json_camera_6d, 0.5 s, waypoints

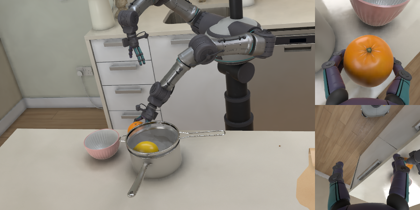R -86 -186 1593, 15 85 50, 51 37 -77, 83, tips 0 -50 96, 8 49 97, -8 49 97. L -73 101 1469, -49 87 3, -55 -34 76, 71, tips 0 43 95, 8 -39 96, -8 -39 96. Camera 851, -15 -85 -50
{"right": {"position": [-0.086, -0.186, 1.593], "rotation": [0.843, -0.379, 0.381, 0.515, 0.367, -0.775], "gripper": 0.083, "thumb": [0.000, -0.050, 0.096], "index": [0.008, 0.049, 0.097], "middle": [-0.008, 0.049, 0.097]}, "left": {"position": [-0.073, 0.101, 1.469], "rotation": [-0.675, -0.352, -0.648, -0.554, -0.338, 0.761], "gripper": 0.071, "thumb": [0.000, 0.043, 0.095], "index": [0.008, -0.039, 0.096], "middle": [-0.008, -0.039, 0.096]}}

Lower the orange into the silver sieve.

{"right": {"position": [-0.085, -0.186, 1.593], "rotation": [0.843, -0.378, 0.382, 0.515, 0.366, -0.775], "gripper": 0.083, "thumb": [0.000, -0.050, 0.096], "index": [0.008, 0.049, 0.097], "middle": [-0.008, 0.049, 0.097]}, "left": {"position": [-0.078, 0.054, 1.436], "rotation": [-0.670, -0.355, -0.653, -0.554, -0.346, 0.757], "gripper": 0.056, "thumb": [0.000, 0.042, 0.096], "index": [0.008, -0.032, 0.097], "middle": [-0.008, -0.033, 0.097]}}
